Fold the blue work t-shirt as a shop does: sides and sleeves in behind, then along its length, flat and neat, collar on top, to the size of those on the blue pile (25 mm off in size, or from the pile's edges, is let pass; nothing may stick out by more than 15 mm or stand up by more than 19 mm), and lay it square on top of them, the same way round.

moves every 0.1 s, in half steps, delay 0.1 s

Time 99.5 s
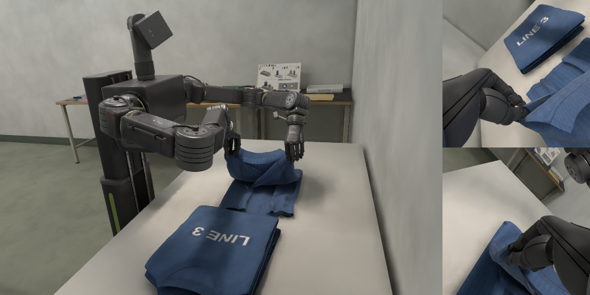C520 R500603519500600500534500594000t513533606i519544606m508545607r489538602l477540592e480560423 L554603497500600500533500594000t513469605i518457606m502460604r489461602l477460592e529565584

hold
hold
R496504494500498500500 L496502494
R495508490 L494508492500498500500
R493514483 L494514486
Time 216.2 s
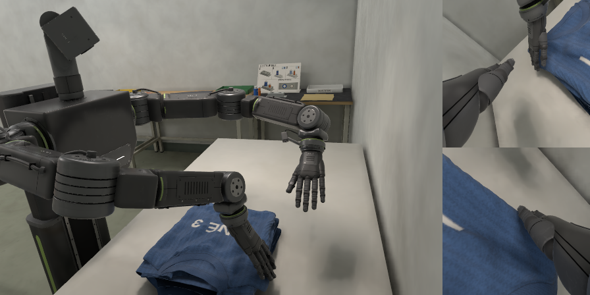C520 R503626403463592516585540465024t547587562i522620581m503627588r485622582l467603572e443550361 L549600427500600500532500595025t546413562i522380581m504371586r485379582l467397572e505551499

R482500505m500502497
R484498503
hold
hold
hold
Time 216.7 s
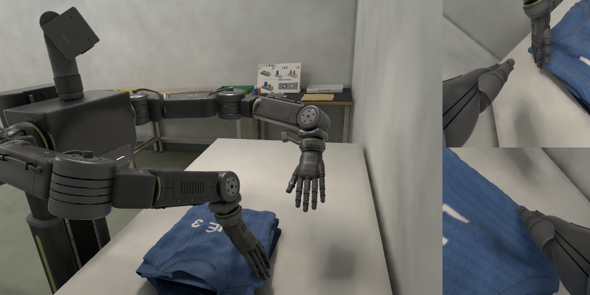C520 R500626404463592515585540465024t547587562i522620581m503627588r485622582l467603572e442549360 L549600427500600500532500595025t546413562i522380582m504371586r485379582l467397572e505551499

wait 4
R496500501
R493500502
R489500503
R488498505
R488498505
R489498503
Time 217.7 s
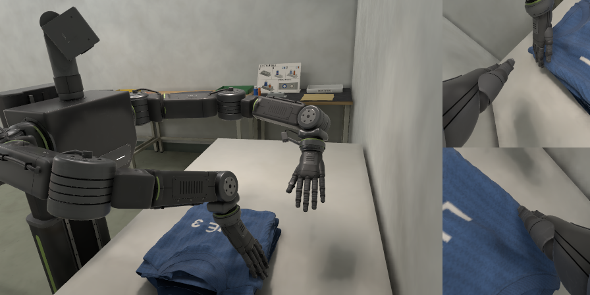C520 R499626405463592516584540465024t547587562i522620581m503627588r485622582l467603572e442549359 L549600427500600500532500595025t546413562i522380582m504371586r485379582l467397572e505551499

R491498501
R496498501
R504498499
R512500495
R519500493
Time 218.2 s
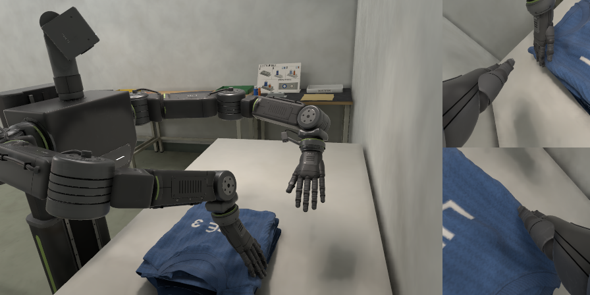C520 R499626405463592515584540465024t547587562i522620581m503627588r485622582l467603572e441549359 L549600427500600500532500595025t546413562i522380581m504371586r485379582l467397572e505551499

R524500491
R526500485
R527500481
R525500474500500500500
R523498467
